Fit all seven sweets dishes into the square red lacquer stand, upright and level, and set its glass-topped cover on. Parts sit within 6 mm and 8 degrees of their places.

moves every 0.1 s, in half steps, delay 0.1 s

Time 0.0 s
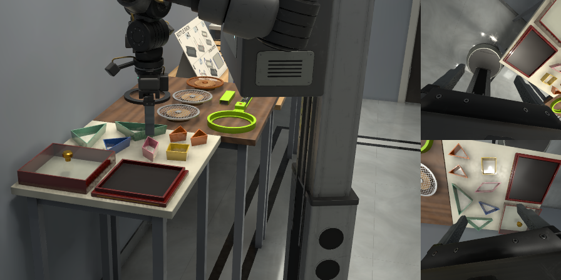C522 R450636702500600500510500401110e475526741 L465634596500600500489500599110e443534548

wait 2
R499500503500498500500
R498500505501496502500
R498498510501492502500
R498498514501490502500
R496498520501486502500e514498506
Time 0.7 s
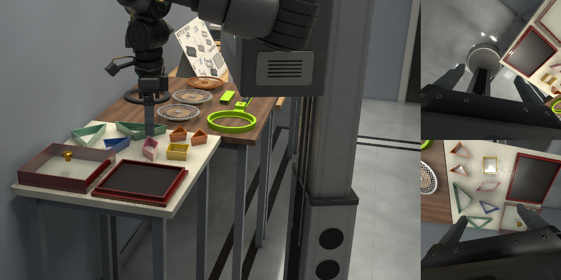C522 R449636703499600500513500401110e476526741 L465634596500600500489500599110e443534548

R496498524502484504500e517496507
R495498527504480503500
R496498529504478503500
R496498533504474503500
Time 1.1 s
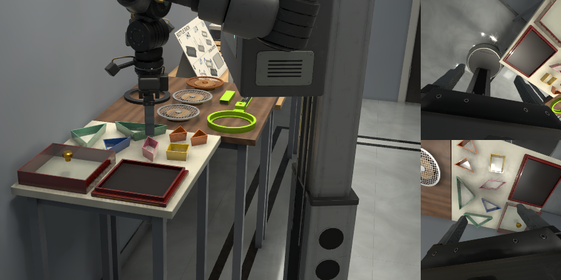C522 R449636708497600501524502403110e479526743 L465634596500600500489500599110e443534548

R498500537504472505500e530506516
R497502539504468505500e529506515
R497502539504466505500e532506515
R499504538504462503500e536510518
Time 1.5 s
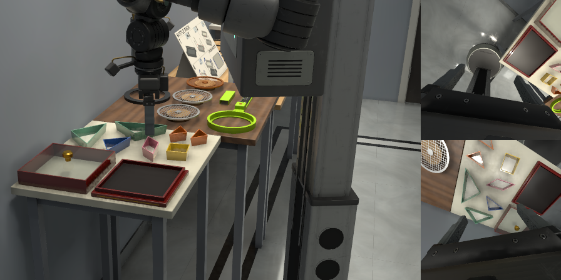C522 R448636716494600503545505411110e487528747 L465634596500600500489500599110e443534548

R502506539504460503500e535514516
R504510540505458502500e536518518
R504512540505454502500e536522518
R505516538505450502500e536526518
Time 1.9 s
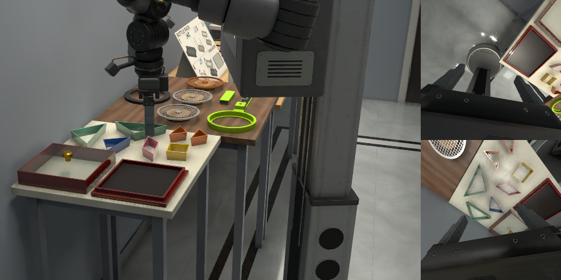C522 R448638724491600504568509427110e494532750 L465634596500600500489500599110e443534548

R505518533505448502500e532528515
R504522531504446500500e527532514
R505526529504444500500e529534515
R505530524504440500500e527540514
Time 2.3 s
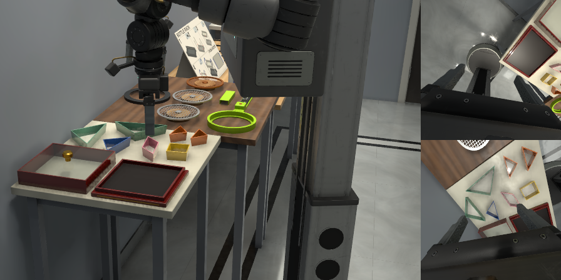C522 R449642731490599503590511457110e500538753 L465634596500600500489500599110e443534548

R505532520504436500500e527542514
R504534513504434500500e518544509
R502536508504434500500e512544507
R499540503504432500500e507548505
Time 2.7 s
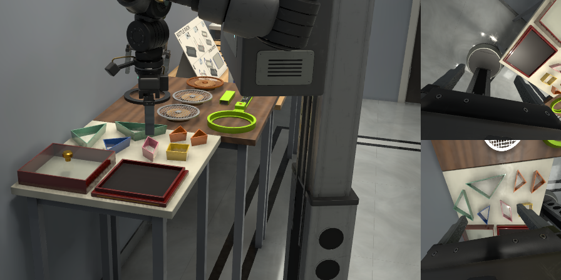C522 R450647734489599501599511494110e504544755 L465634596500600500489500599110e443534548

R497540499504428500500e507550505
R495542494504426500500e501550502
R491540491504424503500e495544498
R489540487504424503500e488544499
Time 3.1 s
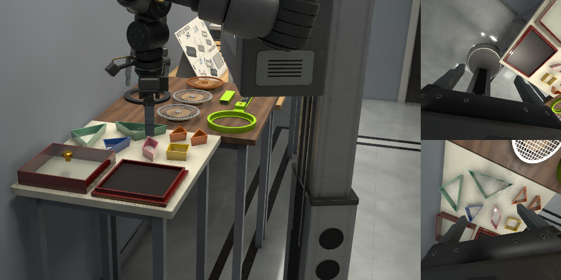C522 R449657734489599498587511547110e504556756 L465634596500600500489500599110e443534548

R485540483504422503500e485546496
R481536480505422502500e479540495
R479534479506422504500
R479532479506422504500
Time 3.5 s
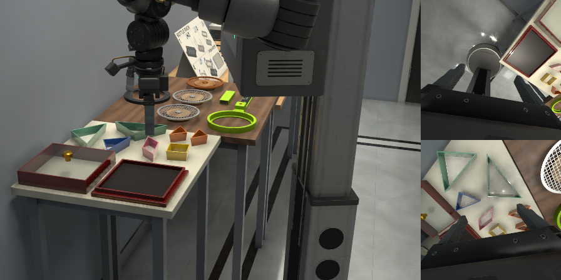C522 R446664731489599495556510582110e502563755 L465634596500600500489500599110e443534548

R478530477506424504500e472532489
R473526477506424504500e464528486
R470522479506424504500e464522486
R472520478508426503500e464520486
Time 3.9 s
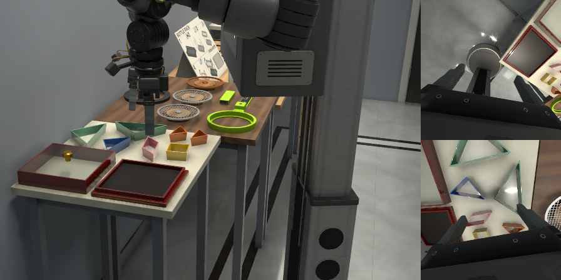C522 R441670726490599493499507600110e494571752 L465634596500600500489500599110e443534548

R471516481509428505500e464514486
R469512482509432505500e466514485
R471508485508434503500e466510485
R471508485508436503500e466506485
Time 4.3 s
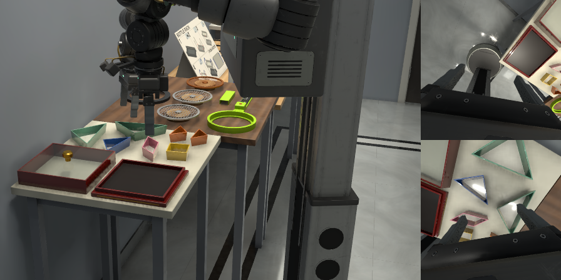C522 R435673723491599494456501590110e489573750 L465634596500600500489500599110e443534548

R471504490508442503500e469504486
R471502490508444503500e468504485
R472500494510450502500e471498487
R474500493510452502500e471496487
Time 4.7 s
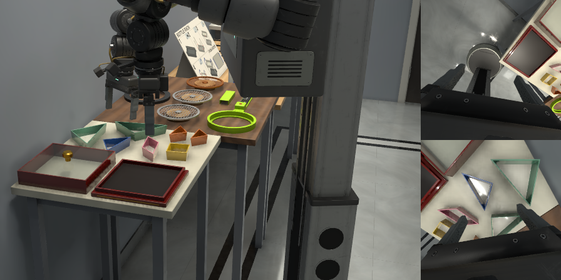C522 R429675721491600496420495560110e481574746 L465634596500600500489500599110e443534548

R476498496508458503500
R478496495507462501500
R481496498507468501500
R483496497507472501500e479494490
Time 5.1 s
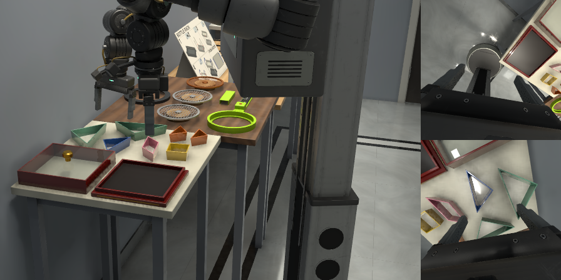C522 R424674720491600499408492538110e477574745 L465634596500600500489500599110e443534548

R488498499505478502500
R490496498503482501500
R494498501502488499500
R496498500502494499500
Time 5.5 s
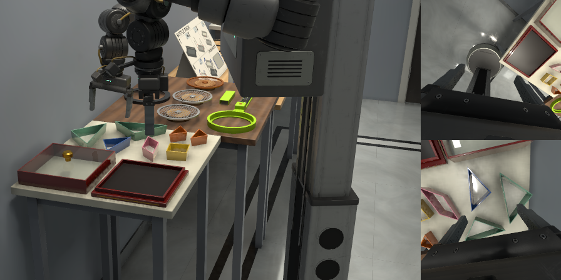C522 R421674720490599501403490520110e474573743 L465634596500600500489500599110e443534548

hold
hold
hold
R491506504500500500460 L502500495
R481514512501500502460 L505500487
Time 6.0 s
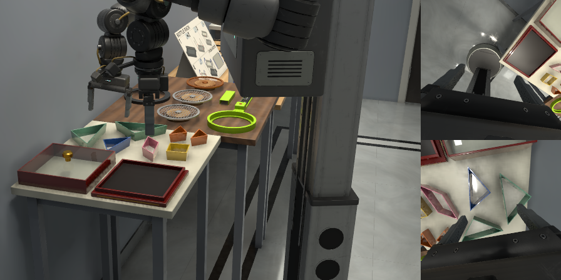C522 R421674720490600502402490518110e474573743 L465634596500600500489500599110e443534548

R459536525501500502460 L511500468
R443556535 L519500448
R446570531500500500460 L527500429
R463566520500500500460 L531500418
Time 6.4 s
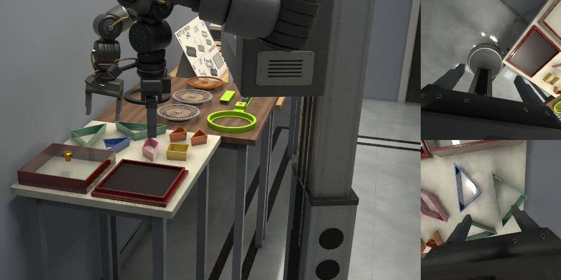C522 R414680724490599502402490518080e469577739 L468634590500600500489500599110e442534544

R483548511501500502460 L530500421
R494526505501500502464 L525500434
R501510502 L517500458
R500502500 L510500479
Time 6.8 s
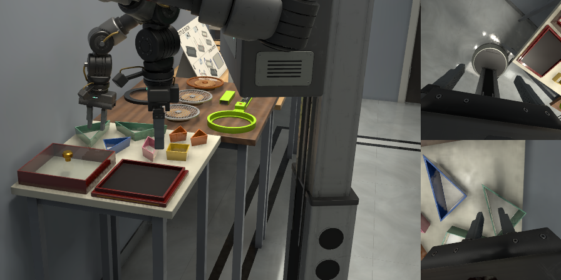C522 R409691727490599502402490518026e464584733 L473634575500600500490500599110e441534533

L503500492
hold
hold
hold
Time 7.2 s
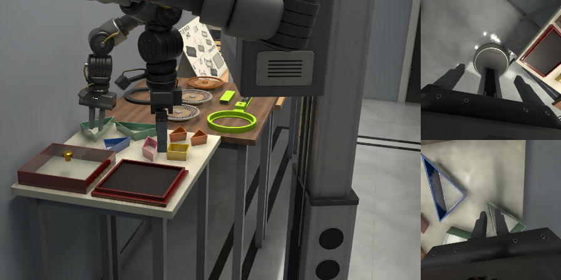C522 R409691727490599502402490518018e464584733 L474634572500600500489500599110e441535531

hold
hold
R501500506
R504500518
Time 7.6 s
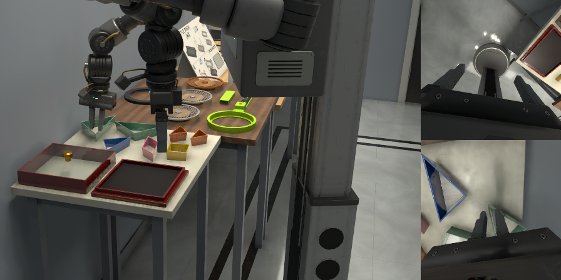C522 R409691727490599502402489518018e464584733 L474634572500600500489500599110e441535531

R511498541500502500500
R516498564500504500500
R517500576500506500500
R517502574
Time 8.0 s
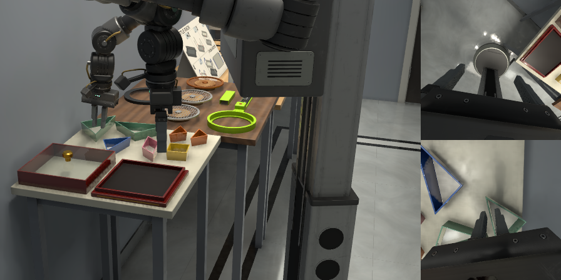C522 R410691734490599502402489520018e466583735 L474634572500600500489500599110e441534531

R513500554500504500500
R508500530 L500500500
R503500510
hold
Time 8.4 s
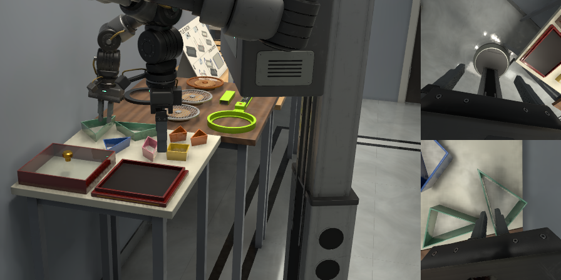C522 R413691746490599502403490522018e468583736 L474634573500600500489500599110e441534531

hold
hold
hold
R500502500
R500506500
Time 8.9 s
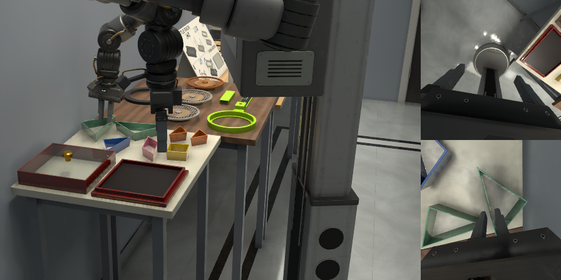C522 R413691746490599502403490522018e468583736 L474634573500600500489500599110e441534532

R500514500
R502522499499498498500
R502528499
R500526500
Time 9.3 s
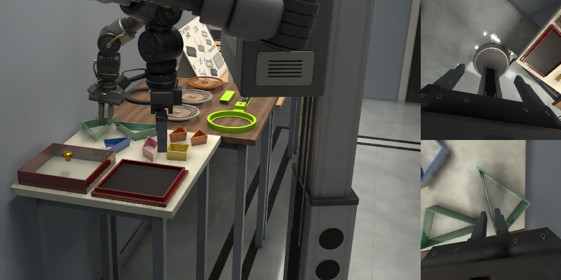C522 R413694746491600502403490522018e467585735 L474634573500600500489500599110e441534532

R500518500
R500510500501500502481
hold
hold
